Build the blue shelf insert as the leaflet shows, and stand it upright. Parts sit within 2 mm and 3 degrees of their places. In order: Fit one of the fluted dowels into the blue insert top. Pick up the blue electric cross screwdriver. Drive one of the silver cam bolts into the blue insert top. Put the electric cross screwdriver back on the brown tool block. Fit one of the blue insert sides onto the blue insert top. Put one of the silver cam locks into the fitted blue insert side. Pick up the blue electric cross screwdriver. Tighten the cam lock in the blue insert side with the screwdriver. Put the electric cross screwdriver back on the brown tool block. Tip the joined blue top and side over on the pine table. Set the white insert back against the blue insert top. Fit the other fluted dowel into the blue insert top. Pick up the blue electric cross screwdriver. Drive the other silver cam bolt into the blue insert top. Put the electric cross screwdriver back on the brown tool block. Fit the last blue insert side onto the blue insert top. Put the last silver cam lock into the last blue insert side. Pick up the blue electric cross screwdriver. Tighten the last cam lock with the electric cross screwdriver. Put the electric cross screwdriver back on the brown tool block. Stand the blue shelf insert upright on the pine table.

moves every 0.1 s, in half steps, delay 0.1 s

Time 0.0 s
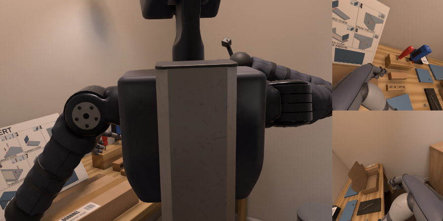C513 R554549544451559563582507557096t515488623i521606624m504606625r487607622l472604602e630550485 L448594538562548562579461452096t515512623i521394624m504394625r487393622l472396602e407605436

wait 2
Li501500500r500511501l500502501
Li502500500m501500500r500542494l502524507
Li502500500m502500500r502563467l506554496
Lr503551448l507561468
Ll505539455
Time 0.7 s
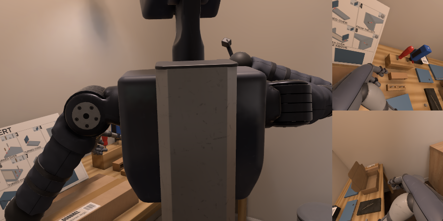C513 R554549544451559563582507557096t515488623i521606624m504606625r487607622l472604602e630550485 L448594538562548562579461452096t515512623i523395624m505394625r488437613l474423609e407605436

Ll501511465
Ll500499484
Lt500499500i501502501m500501500r500499495l500499494
L496508525492506510500t500491501i500512501m500509500l501500497
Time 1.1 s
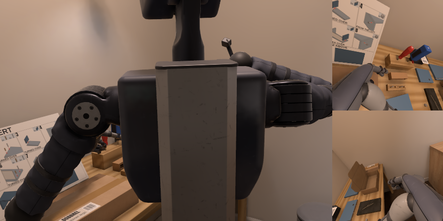C513 R554549544451559563582507557096t515488623i521606624m504606625r487607622l472604602e630550485 L448594538562548562579461452096t515512623i523394624m506394625r490461571l478461563e407605436

L488522563481518523500t500489501i500514501m500512500
L493532587474520534500t500485501i500512500m500512500
L511534593471516538500t500487500i500510499m500512500
L530536591471512538500t500487500i500511500m500512500
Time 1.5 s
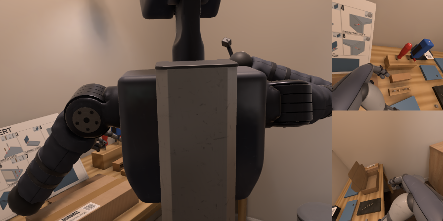C513 R554549544451559563582507557096t515488623i521606624m504606625r487607622l472604602e630550485 L446598549559564550579467449079t515501624i523409626m506405625r490460566l479461560e405600450

L544538588470510540500t500486500i500512500m501512500
L553538583471508542500t500487500i500512500m501512500
L554538577471508542500t500490500i500512500m500512500
L556540564471508542500t500491500i500512500m500512500
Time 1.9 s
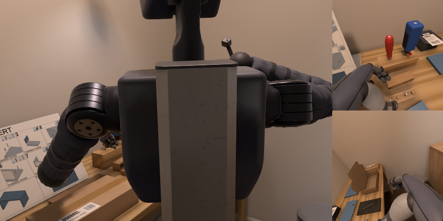C513 R554549544451559563582507557096t515488623i521606624m504606625r487607622l472604602e630550485 L454608567539587529583480448047t515484624i523423625m507420625r490460566l479461560e417594477

L556540553473508541500t500491500i500507500m500512500
L555538542475508540500t500492500i500505500m500505500
L551536535477508536500t500497500i500503500m500505500
L535526521485504525500t500501500i500501500m500501500
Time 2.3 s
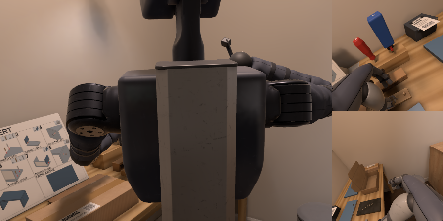C513 R554549544451560563582507557096t515488623i521606624m504606625r487607622l472604602e630550485 L464617579511599507584495445024t515473625i523434625m507434625r490460566l479461560e436585495

L514512508493502511500t501493498i500504499m500506498r500500499l500499499
Lt500499500i500501500m500501500
Lt500493498i500504499m500503499r500500499l500500499
Lt501488496i499506498m499505498r500500497l500500497
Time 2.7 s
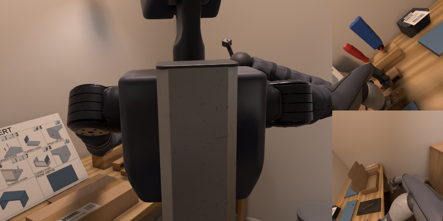C513 R555549544451559563582507557096t515488623i521606624m504606625r487607622l472604602e630550485 L469620582499600500582500443016t516469624i523437625m506438624r490460566l479461559e445582500

Lt500501500i500499500m500499500r500500501l500500501
L503504501t499505502m500497501r500500501
L503518501t499508503l500500502
L502532499
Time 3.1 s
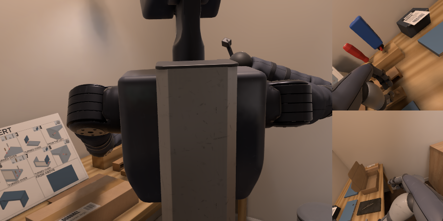C513 R555549544451559563582507557096t515488623i521606624m504606625r487607622l472604602e630550485 L469620582500600500582500443014t515467623i523438625m506438624r490460566l479461559e445582500

L500536500
L501532502
L501528502e501504497
L502522499e499502498
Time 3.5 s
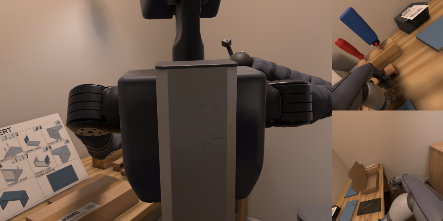C513 R554549544451560563582507557096t515488623i521606624m504606625r487607622l472604602e630550485 L469627582500600500582500443019t515470625i523437625m506437625r490460566l479461560e446584499

L497510499
L499504498
hold
hold
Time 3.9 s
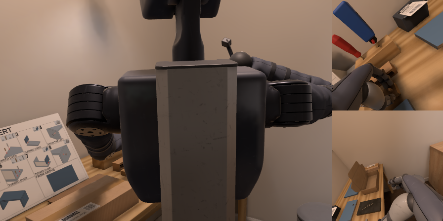C513 R554549544451559563582507557096t515488623i521606624m504606625r487607622l472604602e630550485 L469631582500600500582500443019t515470625i523437625m506437625r490460566l479461560e446584499

Lt500494500i500504500m500504500
hold
Lt500494500i500504500m500505500
Lt500495500i500504500m500505500
Lt500495500i500504500m500504500
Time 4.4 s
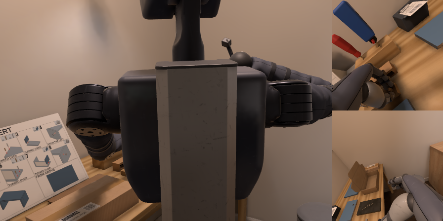C513 R554549544451559563582507557096t515488623i521606624m504606625r487607622l472604602e630550485 L469630582500600500582500443009t515465625i523440625m506441625r490460566l479461560e446584499

Lt500495500i500504500m500505500
Lt500495500i500504500m500505500
Lt500499500i500505500m500505500
Lt500495498i500501499m500501499
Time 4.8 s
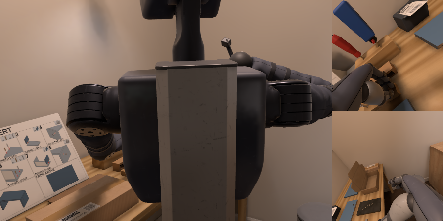C513 R554549544451559563582507557096t515488623i521606624m504606625r487607622l472604602e630550485 L469630582500600500582500443000t515460625i524444626m506446626r490460566l479461560e446584499

Lt501490496i499502498m500501498r500500497l500500497
L500500500t501491497l501500497
Lt501491498i499504499m500503499r500500497
Lr500500497l501499498
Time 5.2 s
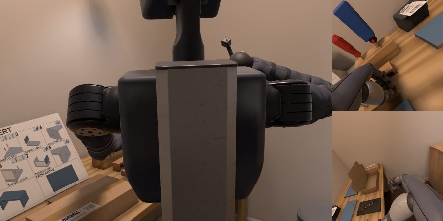C513 R554549544451559563582507557096t515488623i521606624m504606625r487607622l472604602e630550485 L469630582500600500582500443000t515458624i524444625m506446625r490460564l479461557e446584499

Lt500495498i499504499m500502499l500500498
Lr500500497l500500498
Lt500496499r500499498l500499498
Lm500501500l500499499
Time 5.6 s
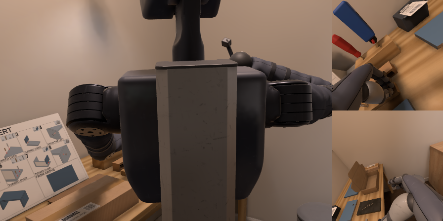C513 R554549544451559563582507557096t515488623i521606624m504606625r487607622l472604602e630550485 L469630582500600500582500443000t515457624i524444626m506448624r490460561l479460555e446584499

hold
hold
hold
L500468500
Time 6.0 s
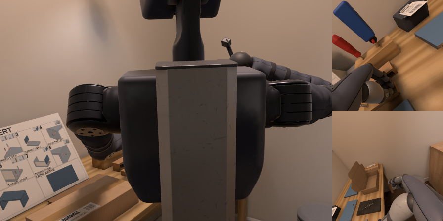C513 R554549544451559563582507557096t515488623i521606624m504606625r487607622l472604602e630550485 L469630582500600500582500443000t515457624i524444626m506448625r491459559l479459554e446584499

L503432501500500496500
L506404503502504483500
L510392506503510470500
L510390506505514460500
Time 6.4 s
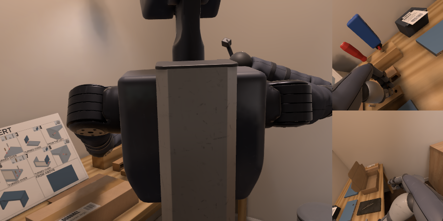C513 R555549544451559563582507557096t515488623i521606624m504606625r487607622l472604602e630550485 L470618582505600500582496443000t515457624i524444626m506448625r491459559l479459554e444581500

L507396505507518457500e462480502
L494400501514524460500e447488492
L478404494522528466500t501495498i499504499
L460412486530530476500t501494497m500502499r499499499l500500499
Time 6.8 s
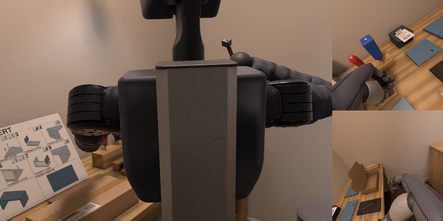C513 R555549544451559563582507557096t515488623i521606624m504606625r487607622l472604602e630550485 L472595583535594504569477431000t515457624i524444626m506448625r491459559l479459554e435578500

L449418481535532484500i499505498
L449430472540530488500r499499498
L456442463543524491500
L475468450545516494500l500500499
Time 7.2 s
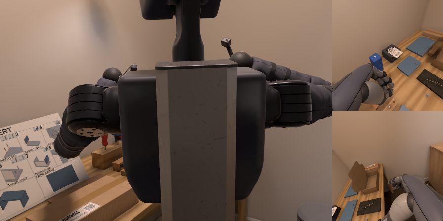C513 R554549544451559563582507557096t515488623i521606624m504606625r487607622l472604602e630550485 L463577579549585517548489413000t515456624i524444625m506449624r490458558l478459553e420581492

L495492436548506495500
L514516425547496498500
L526530425543490498500
L521522453527494498500
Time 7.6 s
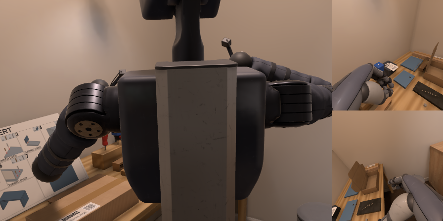C513 R554549544451560563582507557096t515488623i521606624m504606625r487607622l472604602e630550485 L461573567553574542543519412000t515456623i524444625m506449624r489458557l478459552e410593472

L509508483
Lt501495499i499504499
Lt500496499i499503499m499500500r500500501l501500501
L500502500
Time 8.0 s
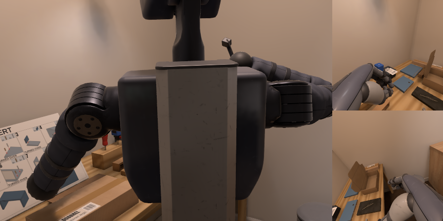C513 R555549544451559563582507557096t515488623i521606624m504606625r487607622l472604602e630550485 L464576561552568552546529416000t515456624i524444625m506449624r489458557l478459552e410599463

hold
Lm501500500r500500501l500500501
hold
hold
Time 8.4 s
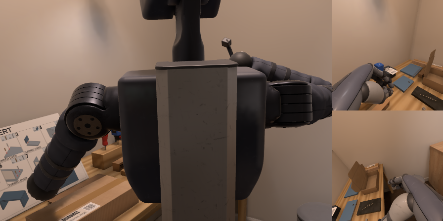C513 R554549544451559563582507557096t515488623i521606624m504606625r487607622l472604602e630550485 L464576561552568552546529416000t515456624i524445625m506448624r490458559l478459553e410599463

R500496500 L502496499
R500484500e500482500 L502484499e499484498
R500466500e500466500 L500468500e498466497
R501452497e500456500 L497454499e499456498
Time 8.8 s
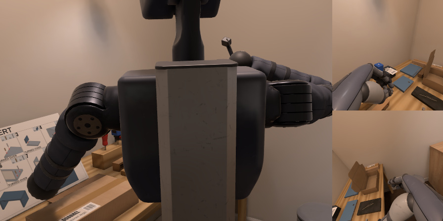C513 R554548544451560563582507557096t515488623i521606624m504606625r487607622l472604602e630548485 L464574561552568552546529416000t515455624i524445625m506448624r490458559l478459554e411598464

R501448497e499454503 L499446498e500454504
R500450500e499454503 L502448499e500454504
R500456500e498456501 L500456500e500456500
R500458500e500456500 L500458500e499458498
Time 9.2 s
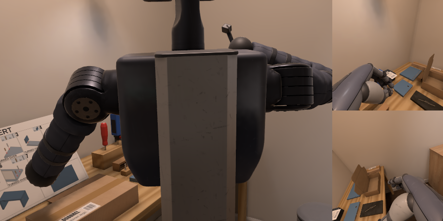C513 R555537544451559563582507557096t515488623i521606624m504606625r487607622l472604602e629538485 L464563561552568552546529416000t515455624i524445625m506448624r490458559l478459554e410588464

R500460500e500458500 L500460500e499458498
R500470500e502464496 L500470500e500462493
R500486500e502478496 L500486500e499478491
hold
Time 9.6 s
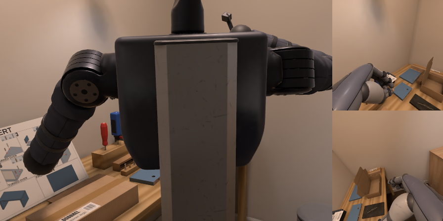C513 R554529544451560563582507557096t515488623i521606624m504606625r487607622l472604602e629530485 L464555561552568552546529416000t515455624i524445625m506448624r490458559l478459554e410579464

hold
hold
hold
hold
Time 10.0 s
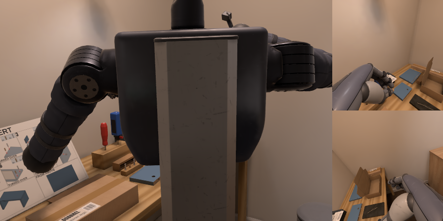C513 R554529544451560563582507557096t515488623i521606624m504606625r487607622l472604602e630529485 L464555561552568552546529416000t515455624i524445625m506448624r490458559l478459554e410578463

B504500496
B512500487
B521500476
R504504507 B530499466
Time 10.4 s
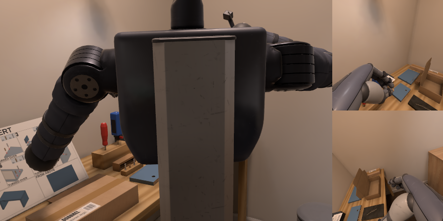C513 R557528545452559565583507555096t515488623i521606624m504606625r487607622l472604602e631529485 L467554565553568551544529415000t515455624i524445625m506448624r490458559l478459554e411578467

L505504509 B539498457
L505502504500500500500 B547498449
B553497444
B558497437
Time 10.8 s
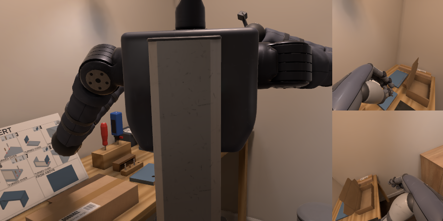C513 R577528556461559571590507543096t515488623i521606624m504606625r487607622l472604602e640529486 L490555588560568543532529410000t515455624i524445625m506448624r490458559l478459554e420578495

L504500502 B563496432
B567496428
B569495425
R504500500 B570495424
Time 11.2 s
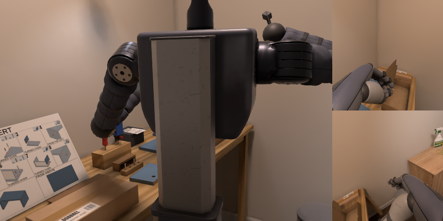C513 R608528568477560577597507524096t515488623i521606624m504606625r487607622l472604602e655529485 L530555617568568530512529405000t515455624i524445625m506448624r490458559l478459554e442578539

B569495425
B568495428
B565495430
R501500497 B561496435
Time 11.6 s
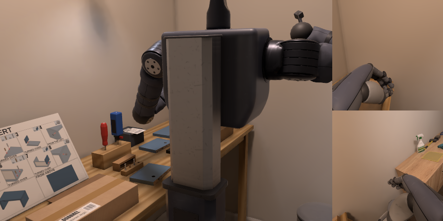C513 R645528571495560580600507501096t515488623i521606624m504606625r487607622l472604602e672529480 L580555637572568513490529405000t515455624i524445625m506448624r490458559l478459554e476578582

B556496442
B550497448
B542498455
B534498464
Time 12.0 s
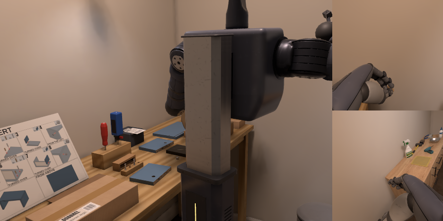C513 R674529569509560580598507483096t515488623i521606624m504606625r487607622l472604602e684529474 L622555645573568500474529408000t515455624i524445625m506448624r490458559l478459554e511578610

L494496497 B526498472
R495496499 B517499483
L493498500 B507499494
B502499500
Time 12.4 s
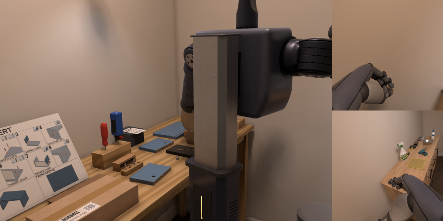C513 R686529567515560579597507477096t515488623i521606624m504606625r487607622l472604602e690529471 L639555647573568495467529410000t515455624i524445625m506448624r490458559l478459554e529578621

B501499505
R497498499 B503499512
B505499520
B507499528
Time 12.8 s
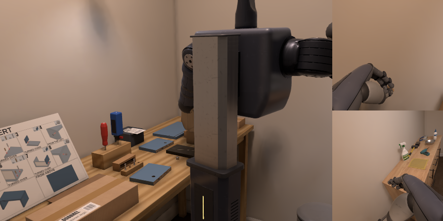C513 R684528570513559579597507479096t515488623i521606624m504606625r487607622l472604602e691529474 L635555649574568497470529409000t515455624i524445625m506448624r490458559l478459554e527578621

L499502503 B508499536
R497500502 B509499542
L496498500 B511500548
R498500501 B512500554
